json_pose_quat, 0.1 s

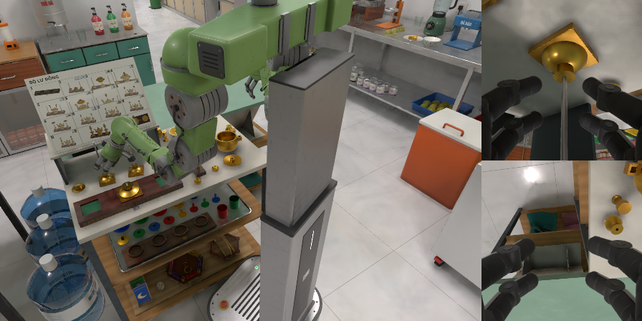R 390 -465 233, 22 -10 -97, 42 91 0, 45, tips 18 -31 147, 18 31 147, -18 30 147, -18 -31 147. L 679 212 84, 52 24 -82, -43 90 0, 35, tips 18 26 147, 18 -26 146, -18 -26 146, -18 25 147. Base. Camera -434 659 901, 51 -61 -61, -78 -63 -3
{"right": {"position": [0.390, -0.465, 0.233], "rotation": [0.120, 0.213, 0.969, -0.026], "gripper": 0.045, "thumb": [0.018, -0.031, 0.147], "index": [0.018, 0.031, 0.147], "middle": [-0.018, 0.030, 0.147], "ring": [-0.018, -0.031, 0.147]}, "left": {"position": [0.679, 0.212, 0.084], "rotation": [0.293, -0.208, 0.931, 0.066], "gripper": 0.035, "thumb": [0.018, 0.026, 0.147], "index": [0.018, -0.026, 0.146], "middle": [-0.018, -0.026, 0.146], "ring": [-0.018, 0.025, 0.147]}, "base": [0.000, 0.000, 0.000]}

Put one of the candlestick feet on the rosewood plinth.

{"right": {"gripper": 0.046, "middle": [-0.018, 0.031, 0.147], "ring": [-0.018, -0.032, 0.147]}, "left": {"position": [0.683, 0.215, 0.078], "thumb": [0.018, 0.026, 0.146], "ring": [-0.018, 0.026, 0.147]}}
